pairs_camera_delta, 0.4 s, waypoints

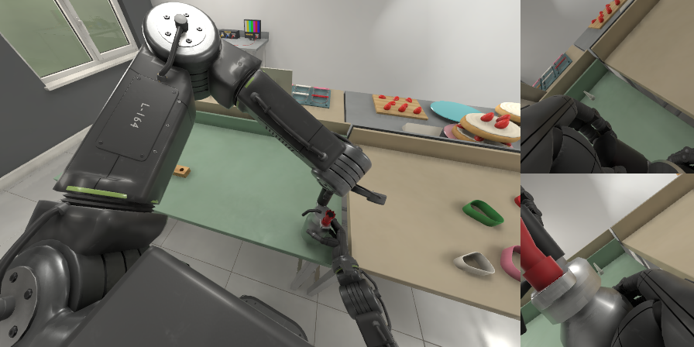R 180 160 547, -67 -40 62, 73 -52 45, 66, tips 15 0 104, 18 78 105, 4 79 106, -10 79 103, -21 76 91. L 182 49 470, 0 67 75, -42 68 -60, 23, tips 12 -22 104, 19 -58 105, 3 -57 104, -8 -33 53, -18 -33 48. Base. Head 27 48. Camera 1395, 0 -67 -75

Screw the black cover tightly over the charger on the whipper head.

R: position x=+0 y=+2 z=+3 rotation rx=-0.3 ry=+0.2 rz=+0.0 grip=-14 thumb thumb_x=-2 thumb_y=+49 thumb_z=-12 index index_x=-2 index_y=-31 index_z=-3 middle middle_x=+0 middle_y=-15 middle_z=-1 ring ring_x=+0 ring_y=-8 ring_z=+0 little little_x=+0 little_y=-1 little_z=+1 | L: position x=+0 y=-1 z=+1 rotation rx=+0.0 ry=+26.2 rz=+29.4 grip=-15 thumb thumb_x=+6 thumb_y=-40 thumb_z=-22 index index_x=-2 index_y=+24 index_z=-9 middle middle_x=+1 middle_y=+21 middle_z=-10 ring ring_x=+0 ring_y=+0 ring_z=-3 little little_x=+0 little_y=-1 little_z=-3 | base forward=+0 left=-1 turn_left=+0.0
